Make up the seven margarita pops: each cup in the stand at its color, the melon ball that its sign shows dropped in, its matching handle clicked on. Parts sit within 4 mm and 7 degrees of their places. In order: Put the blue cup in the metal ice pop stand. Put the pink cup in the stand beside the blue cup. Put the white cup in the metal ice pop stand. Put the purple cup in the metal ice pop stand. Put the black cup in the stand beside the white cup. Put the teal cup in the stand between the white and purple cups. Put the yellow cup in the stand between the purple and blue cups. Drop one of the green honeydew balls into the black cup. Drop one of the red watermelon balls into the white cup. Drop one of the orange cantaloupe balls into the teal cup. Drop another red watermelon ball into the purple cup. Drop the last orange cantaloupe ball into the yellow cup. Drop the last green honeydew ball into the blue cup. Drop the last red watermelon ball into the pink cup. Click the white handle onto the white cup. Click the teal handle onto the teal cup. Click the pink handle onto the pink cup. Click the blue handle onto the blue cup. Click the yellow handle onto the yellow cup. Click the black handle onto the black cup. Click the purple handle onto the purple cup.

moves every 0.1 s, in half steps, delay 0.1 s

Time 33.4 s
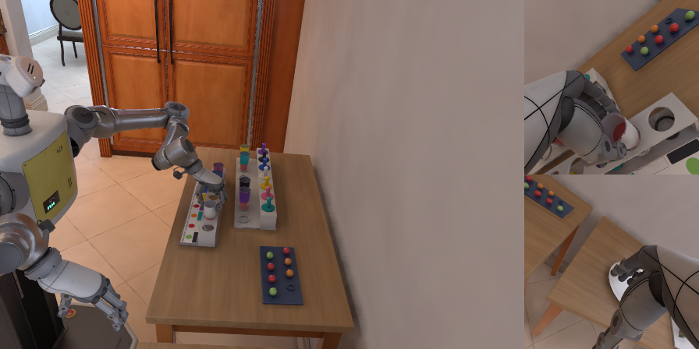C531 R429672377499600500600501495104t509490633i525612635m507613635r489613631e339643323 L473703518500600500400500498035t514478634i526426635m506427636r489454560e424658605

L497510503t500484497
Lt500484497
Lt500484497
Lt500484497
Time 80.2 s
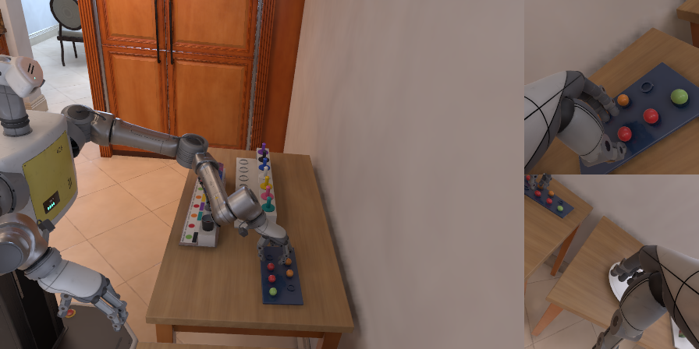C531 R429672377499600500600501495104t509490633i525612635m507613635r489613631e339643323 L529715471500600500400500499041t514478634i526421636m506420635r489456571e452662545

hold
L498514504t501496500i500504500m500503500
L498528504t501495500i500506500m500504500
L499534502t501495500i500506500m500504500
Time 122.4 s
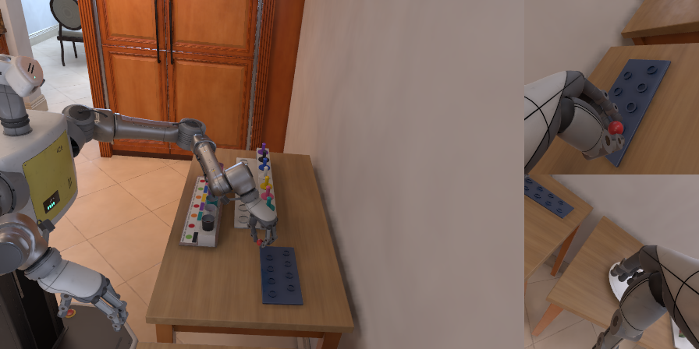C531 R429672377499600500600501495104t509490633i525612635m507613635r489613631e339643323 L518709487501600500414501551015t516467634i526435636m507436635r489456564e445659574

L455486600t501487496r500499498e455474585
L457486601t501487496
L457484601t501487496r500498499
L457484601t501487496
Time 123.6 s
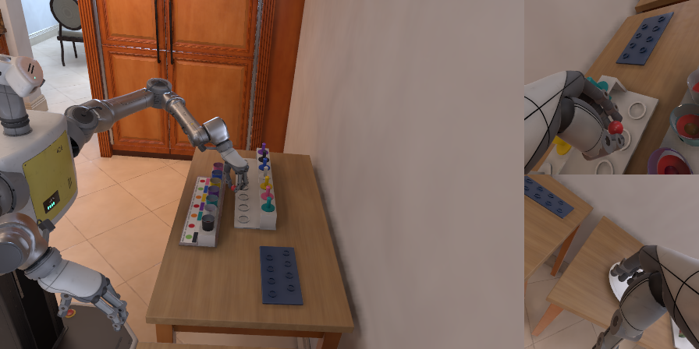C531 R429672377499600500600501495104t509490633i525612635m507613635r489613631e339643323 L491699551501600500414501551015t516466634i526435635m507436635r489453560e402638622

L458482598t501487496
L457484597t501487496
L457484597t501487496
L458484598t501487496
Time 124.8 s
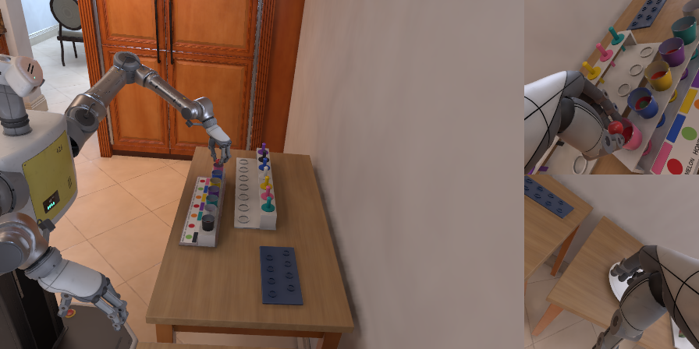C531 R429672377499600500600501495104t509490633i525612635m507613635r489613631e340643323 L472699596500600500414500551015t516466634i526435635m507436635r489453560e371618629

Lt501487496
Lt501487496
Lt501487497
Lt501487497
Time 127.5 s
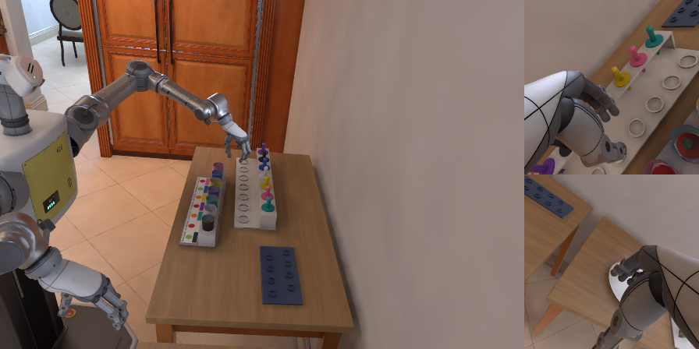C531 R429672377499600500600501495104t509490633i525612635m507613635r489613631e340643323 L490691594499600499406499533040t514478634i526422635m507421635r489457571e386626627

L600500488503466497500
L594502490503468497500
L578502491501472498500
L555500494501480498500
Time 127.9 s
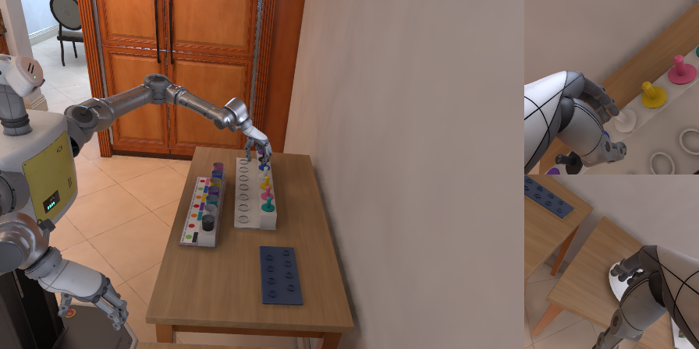C531 R429672377499600500600501495104t509490633i525612635m507613635r489613631e339643323 L515692592499600500400499505040t514478634i526421635m507421635r489457571e405636620

L532498497502488496500
hold
L500498500
hold
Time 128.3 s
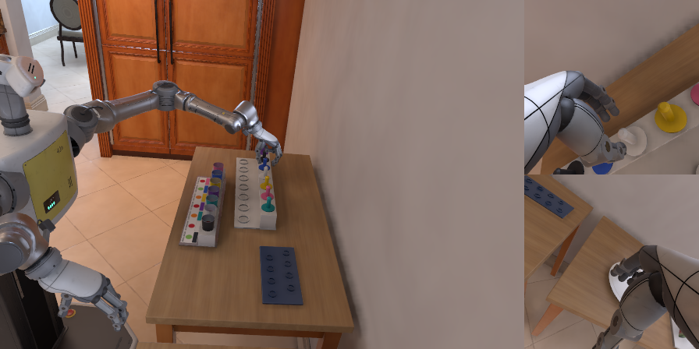C531 R429672377499600500600501495104t509490633i525612635m507613635r489613631e339643323 L523692591500600500400500495040t514478634i526421635m507421635r489457571e412639616

hold
hold
hold
hold
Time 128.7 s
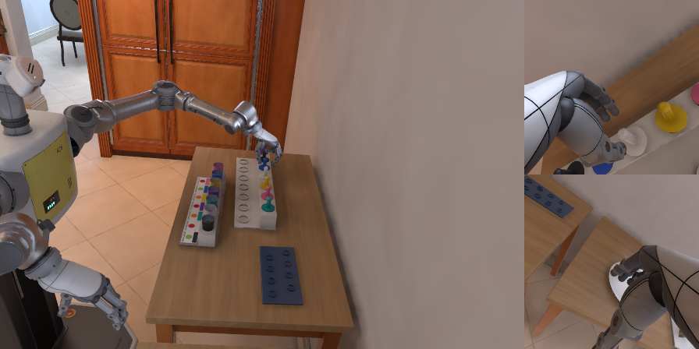C531 R429672377499600500600501495104t509490633i525612635m507613635r489613631e339643323 L523692591500600500400500495040t514478634i526421635m507421635r489457571e412639616

hold
hold
hold
hold
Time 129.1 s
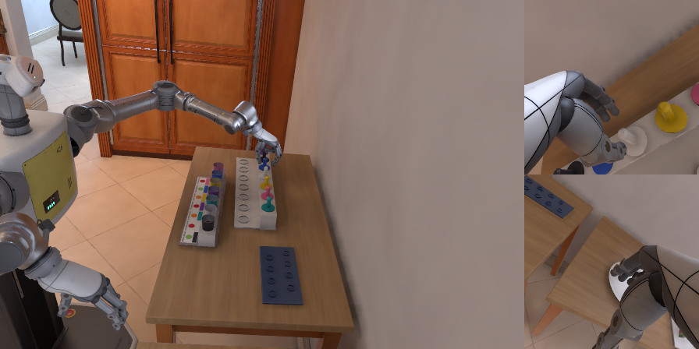C531 R429672377499600500600501495104t509490633i525612635m507613635r489613631e339643323 L523692591500600500400500495040t514478634i526421635m507421635r489457571e412639616

hold
hold
hold
L497514501t500498500i500503500m500502500
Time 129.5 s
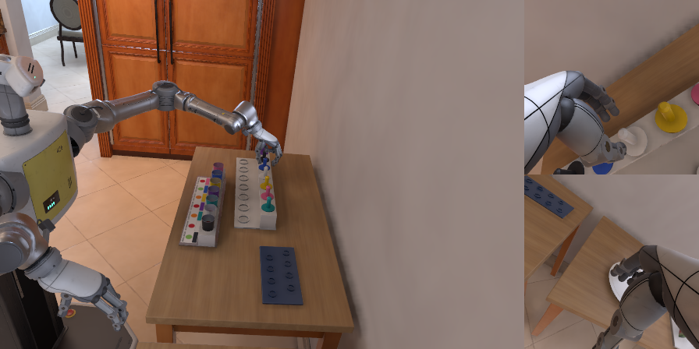C531 R429672377499600500600501495104t509490633i525612635m507613635r489613631e339643323 L523692591500600500400500495040t514478634i526421635m507421635r489457571e412639616

L497530501t501496500i500505500m500504500
L497538501t501496500i500505500e503512497
L497540501t501496500i500505500m500504500
L497538501i500505500m500504500
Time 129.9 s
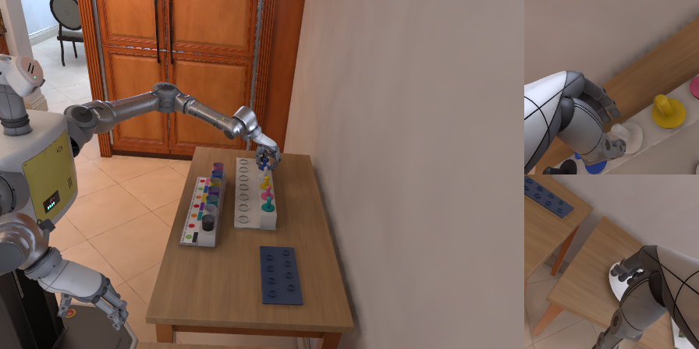C531 R429672377499600500600501495104t509490633i525612635m507613635r489613631e339643323 L523699591500600500400500495032t515474634i526427635m507425635r489457571e412641616

L497532501t500497500i500505500m500504500
L498516499500500500500t500497500i500505500m500504500
Lt501497500i500505500m500504500
Lt501497500i500505500m500504500
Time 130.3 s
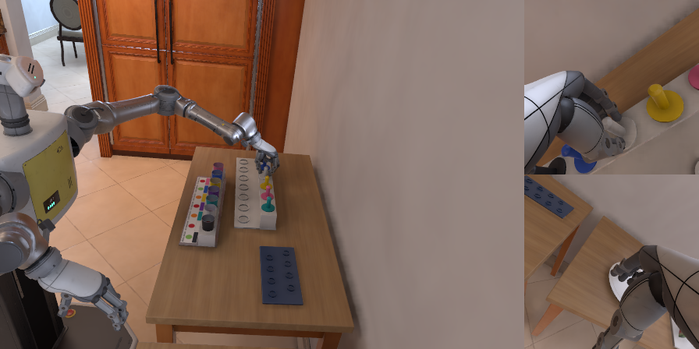C531 R429672377499600500600501495104t509490633i525612635m507613635r489613631e339643323 L523704591500600500400500495023t515470634i526433635m507430635r489457571e412644616

Lt501497500i500505500m500504500
Lt501497500i500505500m500504500
Lt501496501i499506500m500504501
Li499501499m500504500
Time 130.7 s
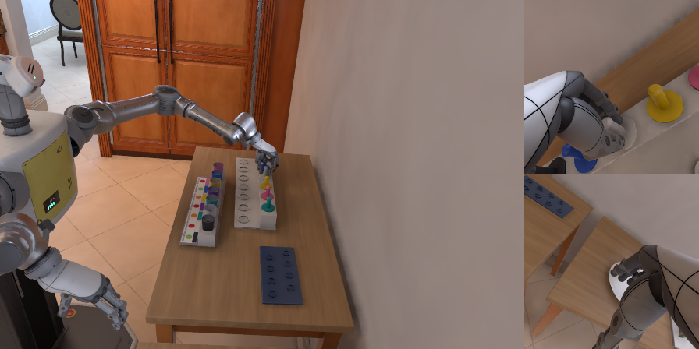C531 R429672377499600500600501495104t509490633i525612635m507613635r489613631e339643323 L523704591500600500400500495015t516467634i526438636m507435635r489457571e412644616

L496496500t501496500i499500499m500505500
L496482500t500499500m500505500
L497462501t500497500i500501500m500501500
L499434497t501492498i500504499m500501498r500500499
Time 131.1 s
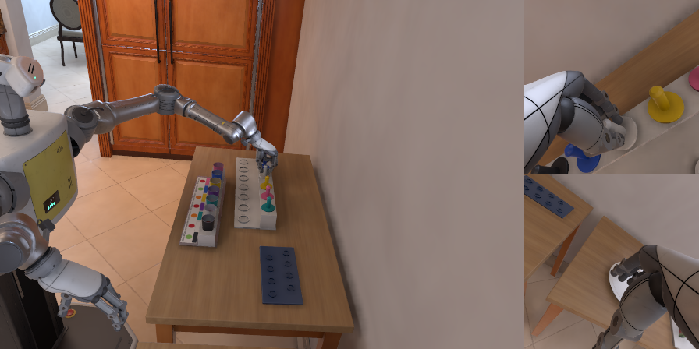C531 R429672377499600500600501495104t509490633i525612635m507613635r489613631e339643323 L523703591500600500400500495010t516465635i525438635m507439636r489457571e412644616

L494412493t501487496i499506498m500503497r500500497
L484404482t501488496m500505497
L474408466t501489497i498507498m499506498r500500497
L460430443t501489497r500500497e489466504
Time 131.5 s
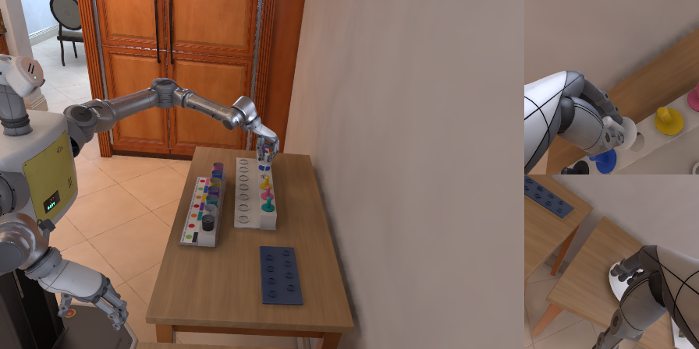C531 R429672377499600500600501495104t509490633i525612635m507613635r489613631e339643323 L521684588500600500400500495008t516463634i526438636m507439635r489457568e411637617

L448456426t501487496i498508497m499506497r500500497e489472504
L441480417499502502500t501485495i499508497m500506497r500500497
L438498413t501485495r500499497
L438506413499502502500t501485495r500499497
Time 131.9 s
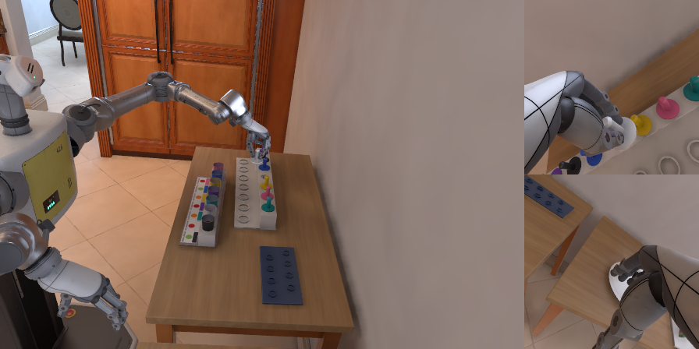C531 R428672377499600500600501495104t509490633i525612635m507613635r489613631e339643323 L512676575501600500400501496007t516463634i525439635m506440635r489457565e408631618

L438508413t501485495i498508497r500499497
L438508413499502502500t501486495r500499498
L436508412t501486495
L437508410499502502500t501486495r500498499e524504486
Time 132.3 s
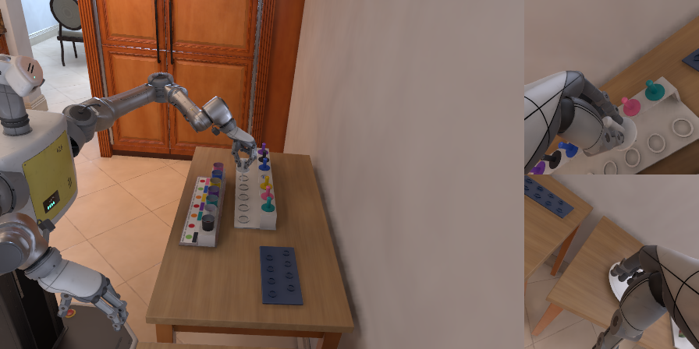C531 R429672377499600500600501495104t509490633i525612635m507613635r489613631e339643323 L497678554500600500400500497007t516463634i526439635m507440635r489455561e408632618

L439508411t501485496
L437508410500502500500t501486496
L438508413t501485496
L440506418499502502500t501485495
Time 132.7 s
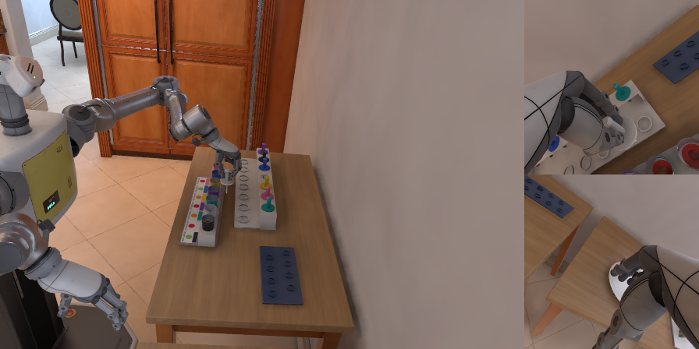C531 R429672377499600500600501495104t509490633i525612635m507613635r489613631e339643323 L484680534501600501400501498007t516463634i526439635m507440635r489453560e414633614

L446506425t501485495
L458504442t501486495
L472502461t500486495
L484500482t500486496
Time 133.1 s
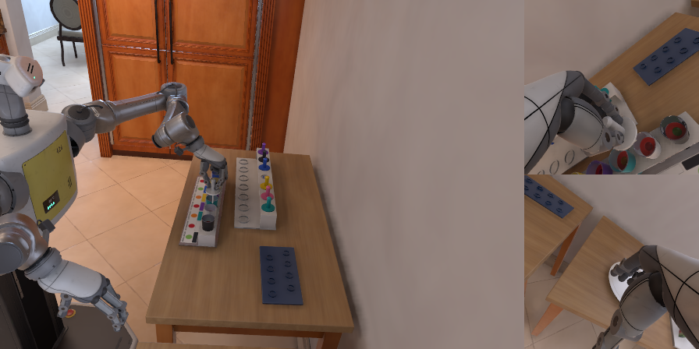C531 R429672377499600500600501495104t509490633i525612635m507613635r489613631e339643323 L475681521500600500400500498007t516462634i526439635m507440635r489453560e424637607

Lt500486496
Lt500486496
Lt500485495
L499500502t500485495
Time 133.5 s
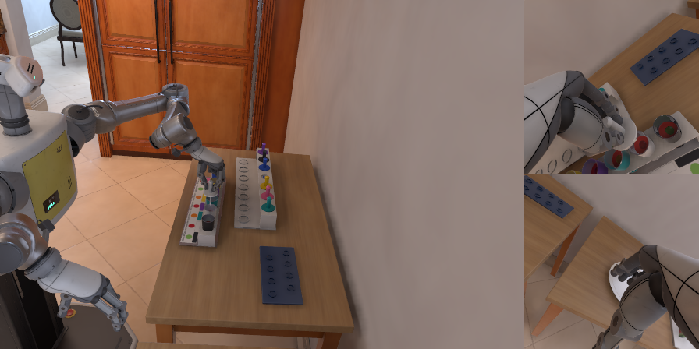C531 R429672377499600500600501495104t509490633i525612635m507613635r489613631e339643323 L473681518500600500400500498007t516463634i526439635m507440635r489453560e425637605

Lt500485495
L499506502t500486496i498509497e500498500
L498516504498502499500t500486496
L498530504t500486496
L497544503498500499500t500485495
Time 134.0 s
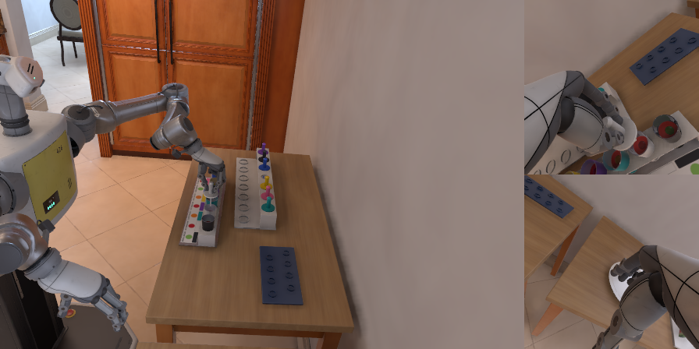C531 R429672377499600500600501495104t509490633i525612635m507613635r489613631e339643323 L473683518500600500400500499007t516463635i526439636m507440635r489453560e425637605

L497548503t500485495
L499544502t500485495
L499538502t500486496
L497530501t500486496
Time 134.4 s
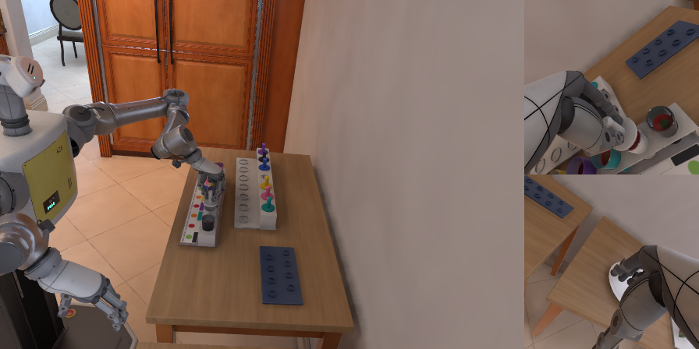C531 R429672377499600500600501495104t509490633i525612635m507613635r489613631e339643323 L473692518500600499400500499007t516463634i526439636m507440635r489453560e425644606

L497520501t500486496
L497508501t500485495
Lt500485495m500505498
Lt500485495
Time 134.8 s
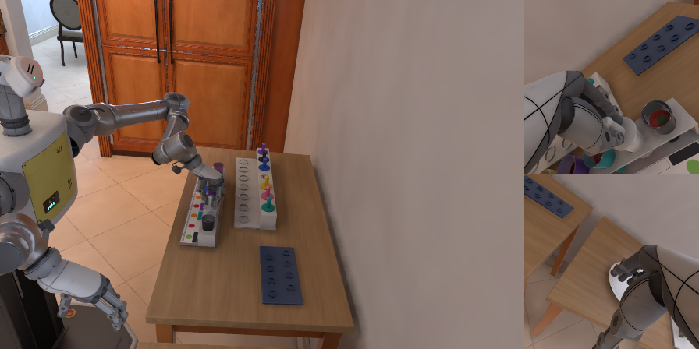C531 R428672377500600500600501495104t509490633i525612635m507613635r489613631e339643323 L473697518500600499400500499007t516463635i526439636m507440635r489453560e425647606

Lt500486495
Lt500486496
L498506504t500486496
L498514504t500486496
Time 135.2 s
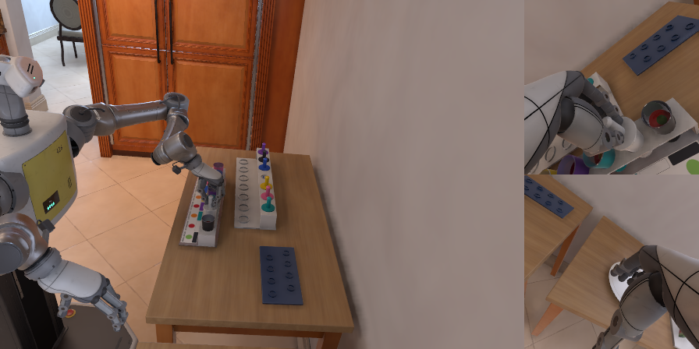C531 R429672377499600500600501495104t509490633i525612635m507613635r489613631e339643323 L473697518500600499400500499007t516463634i526439636m507440635r489453560e424648606

L497522501t500485495
L497530501t500485495
L498536504t499485495
L498536504t501485495i498507497m500506497
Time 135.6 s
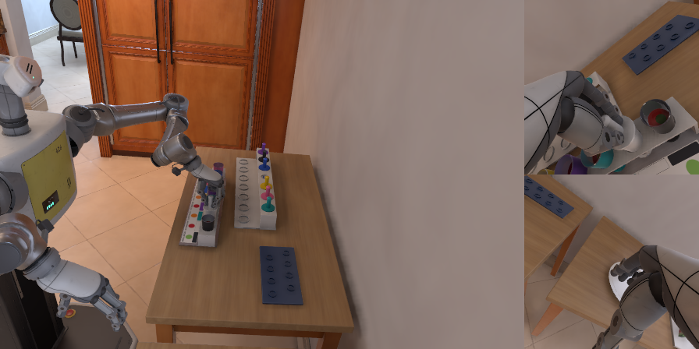C531 R428672377500600500600500495104t509490633i525612635m507613635r489613631e340643323 L473699518501600499400501499007t516463634i526440635m507440634r489453560e424649606

L498538504t501485496
Lt501485496m499506498
L499530506t501485496
L500518504t501485495e499502502
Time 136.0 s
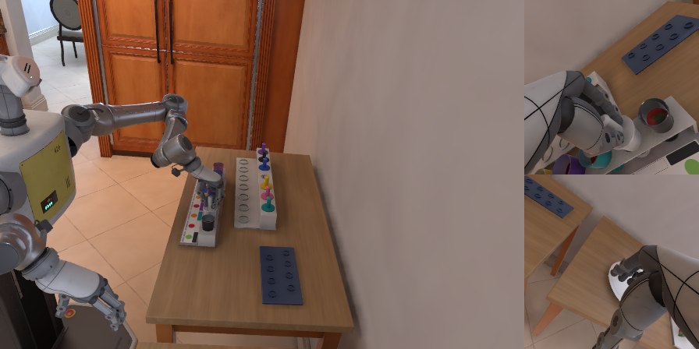C531 R428672376500600500600500495104t509490633i525612635m507613635r489613631e340642323 L473699518501600499400501499007t516463634i526439635m507440634r489453560e424650606

L500504504t501485496e503490497
L498490504t501485496
L497484503t501485496
L495486502t501485495
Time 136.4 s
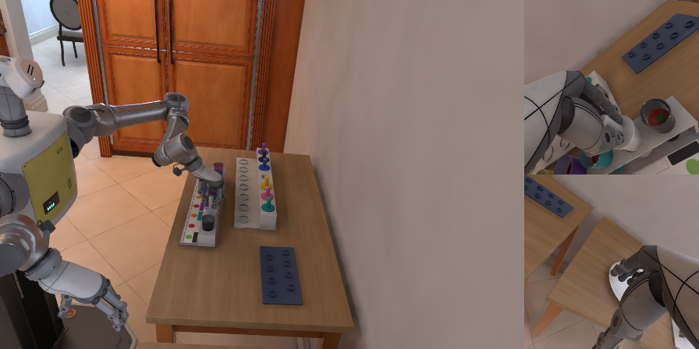C531 R429673377499600500600501495104t509490633i525612635m507613635r489613631e340643323 L473699518500600499400500499007t516462634i526439635m506440635r489453560e425648606

Lt501486495
Lt501486495
Lt501486495
Lt501486495
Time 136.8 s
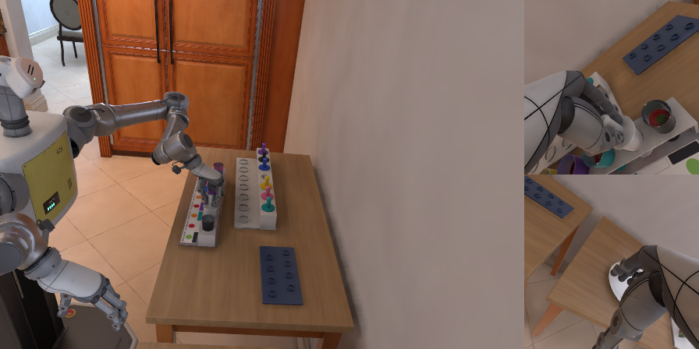C531 R428672377500600500600500495104t509490633i525612635m507613635r489613631e340643323 L473697518500600499400500499006t517462634i526438635m506440635r489453560e424647606

L499498502t501486495
L498498504t501486496
Lt501486496
Lt501486496
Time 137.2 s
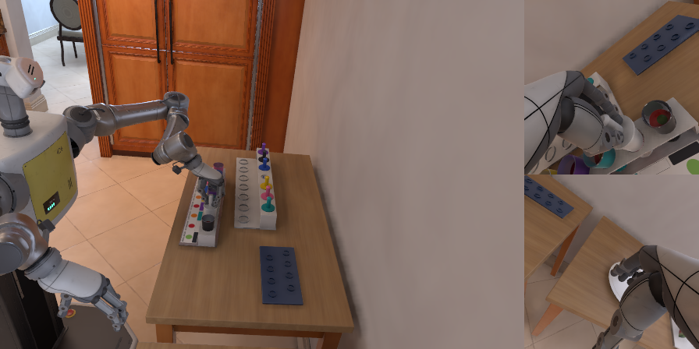C531 R429672377499600500600501495104t509490633i525612635m507613635r489613631e340643323 L473697519500600499400500499007t517462634i526438635m506440635r489453560e424647606

Lt501486495
Lt501486495
Lt501486495
L497498501497500501500t501486496
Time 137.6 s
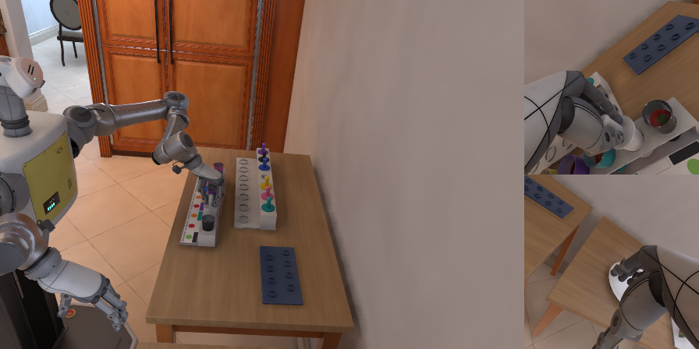C531 R429672377499600500600501495104t509490633i525612635m507613635r489613631e340643323 L473697519500600499400500499006t517462634i526438635m506440635r489453560e424647606

L496500498t501486496
Lt501486496
L497502501t501486495
L499506502t501486495
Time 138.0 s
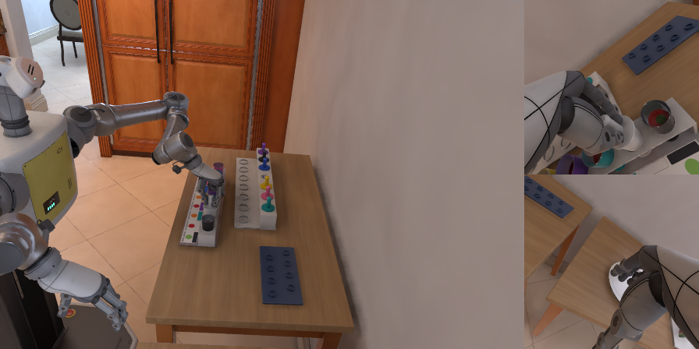C531 R429672377499600500600501495104t509490633i525612635m507613635r489613631e340643323 L473697518500600498400500499007t516462634i526438635m506440635r489453560e424647606

L499510502t501486495
L497508501t501486496
Lt501486496
Lt501486496
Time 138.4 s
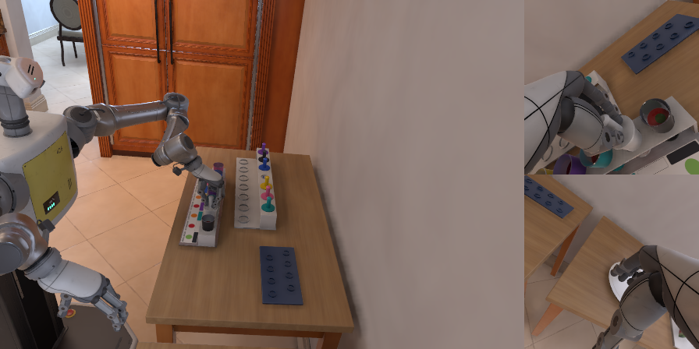C531 R429672377499600500600501495104t509490633i525612635m507613635r489613631e340643323 L473699518500600498400500499006t516462634i526438635m506440635r489453560e424648606

Lt501486495
Lt501489497i499506498m500505498
Lt500496499i500502499m500502499
L499504502t500501500i500499500m500499500
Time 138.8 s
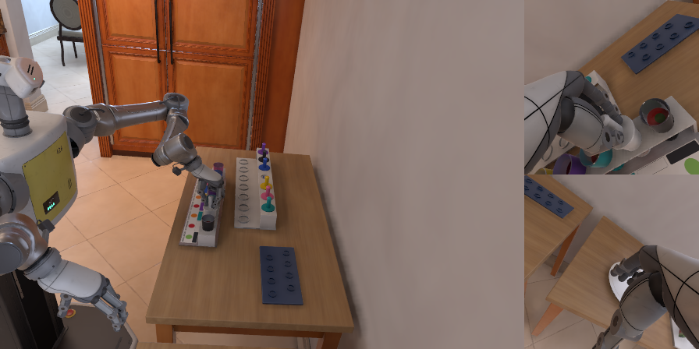C531 R428672377499600500600501495104t509490633i525612635m507613635r489613631e340643323 L473699518500600498400500499006t516462634i526438635m506440635r489453560e424648606

hold
Lt500501500i500499500m500499500
Li500499500m500498500
Lt500503500i500497500m500496500
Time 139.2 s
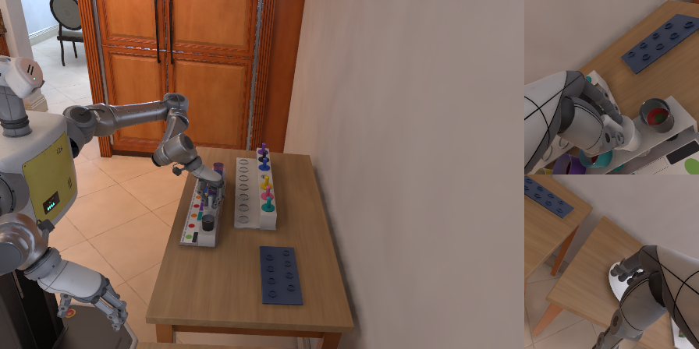C531 R428672377499600500600501495104t509490633i525612635m507613635r489613631e340643323 L473699518500600498400500499009t516464634i526437635m506439635r489453560e424648606

Lt499507500i500493500m500490500r500501503
L497500503t498511499i500491500m500489500r500501505
L497486503t498515499i500488500m501489500r500501506
L497466501t498515499i499487500m501491500r500501506
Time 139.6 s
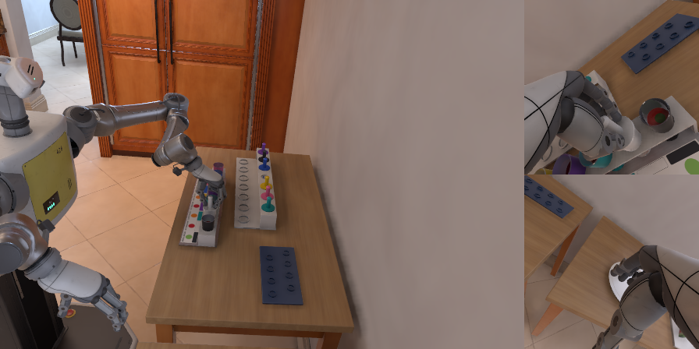C531 R429672377499600500600501495104t509490633i525612635m507613635r489613631e340643323 L473699518500600498400500499018t516467634i526433635m506432635r489454562e424648606

L499440502t499505500i500493500r500501505
L503422503t500498501i500498500r500502504
L518420508i500502500
L538428513
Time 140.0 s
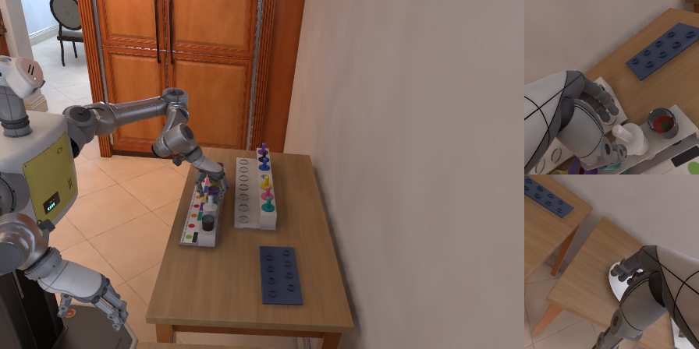C531 R429672377499600500600501495104t509490633i525612635m507613635r489613631e340643323 L473688519500600498400500499043t514480634i526420635m507421635r489456570e424641606

L563454522e502468495
L582482528500498500500
L592502530
L592516530501498498500
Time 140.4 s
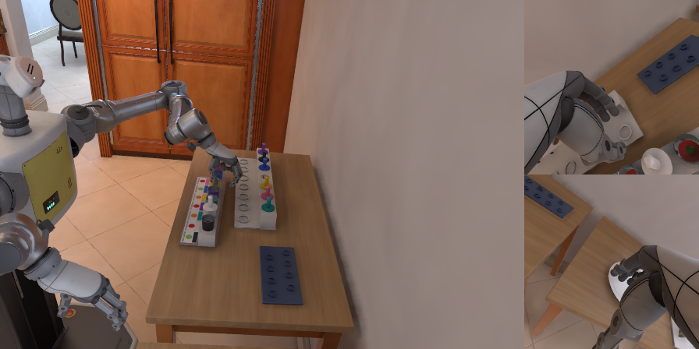C531 R429672377500600500600500495104t509490633i525612635m507613635r489613631e340643323 L486678522499600498400499498040t514477634i526422635m507421635r489457571e425634605

L592520530503496499500
L591520532
L592520530502498496500e523518478
L590522529e525516474
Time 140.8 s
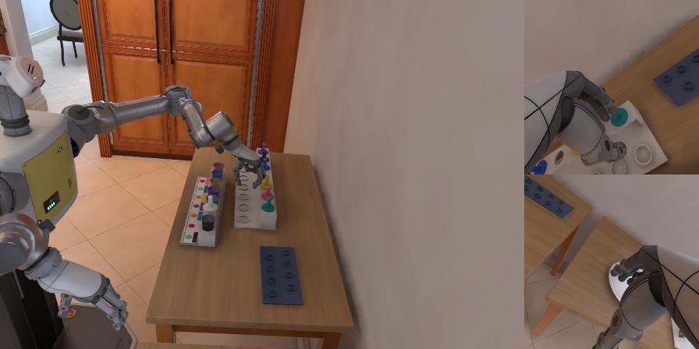C531 R429672377499600500600501495104t509490633i525612635m507613635r489613631e339643323 L504681528498600499400498497040t514477634i525422635m507421635r489457571e429638601

L578530526502498496500e526520472
L561538521e522524475
L535540514
L514536508
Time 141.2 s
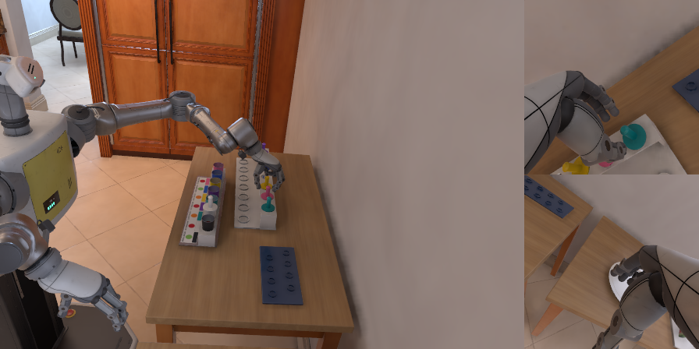C531 R429672377499600500600501495104t509490633i525612635m507613635r489613631e339643323 L522686533499600500400499496040t514477634i525422635m507421635r489457571e434641596

L501520503
hold
L497500501
hold
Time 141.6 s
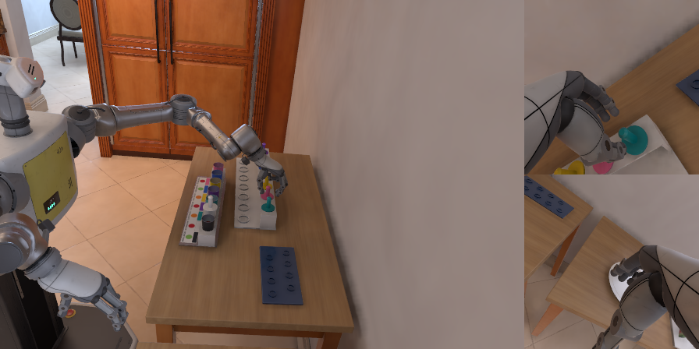C531 R429672377499600500600501495104t509490633i525612635m507613635r489613631e339643323 L526692534500600500400500495040t514477634i525422635m507421635r489457571e434644595

L499502502t500498500i500501500m500501500
L499516502t501495500i500504500m500504500
L499530502i500504500
L497538501t501495500i500504500m500504500
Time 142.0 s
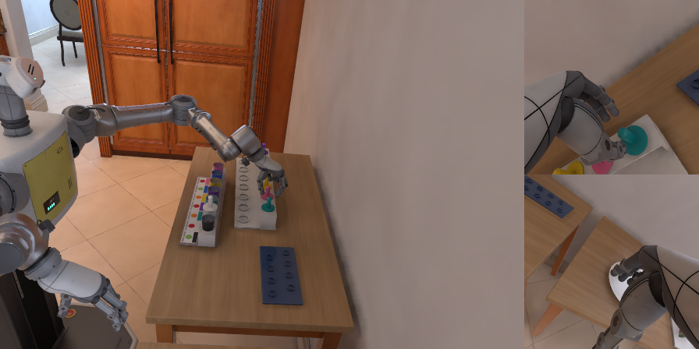C531 R429672377499600500600501495104t509490633i525612635m507613635r489613631e339643323 L526693534500600500400500495038t514476634i525422635m507422635r489457571e434645595

L497538501t501496500i500504500m500504500
L497538503t501496500i500504500m500504500
L499532502t501496500i500504500m500504500
L497518501t501496500i500504500m500504500
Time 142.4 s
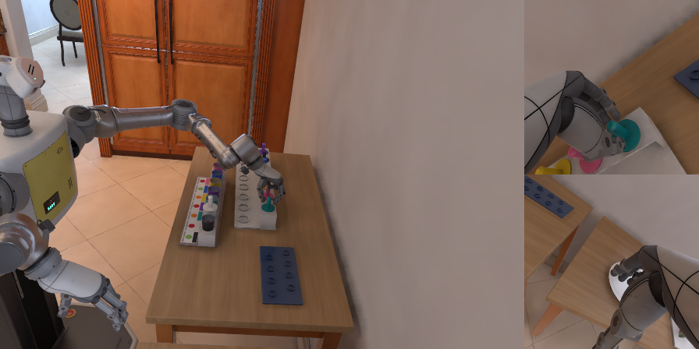C531 R429672377499600500600501495104t509490633i525612635m507613635r489613631e339643323 L526702535500600500400500495026t515470634i525429635m507428635r489457571e434650595

L497504501t501496500i500504500m500504500
Lt501496500i500504500m500504500
Lt501496500i500504500m500504500
Lt501496500i500505500m500504500
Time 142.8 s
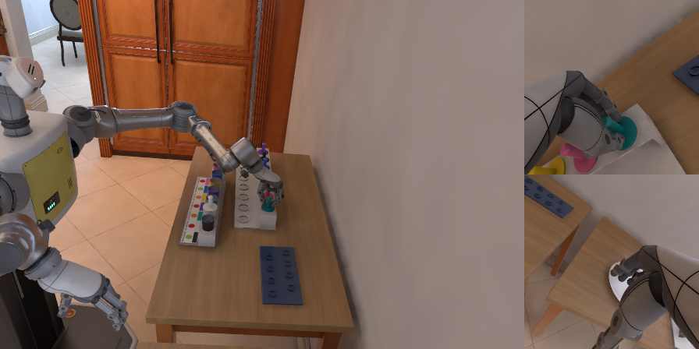C531 R429672377499600500600501495104t509490633i525612635m507613635r489613631e339643323 L526705534500600500400500495016t516465634i526434635m507433635r489457571e434651595

Lt501496500i500505500m500504500
Lt500501500i500499500m500504500
L497496501i500499500m500504501
L497482501m500505500
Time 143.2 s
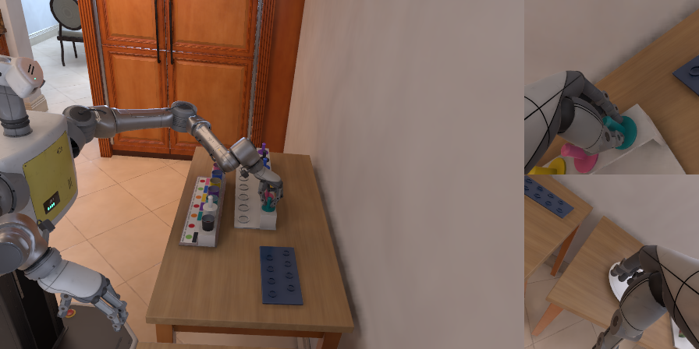C531 R429672377499600500600501495104t509490633i525612635m507613635r489613631e339643323 L526705534500600500400500495010t516463635i526436636m507437635r489457571e434651595

L497462501t501493498i499505499m500501499
L497436501t501488497i499506498m500501498r500500497e503466499
L491418500t501490498i499504499m500500499e504452500
L475412502t501491498i499505499m500502499r500500497
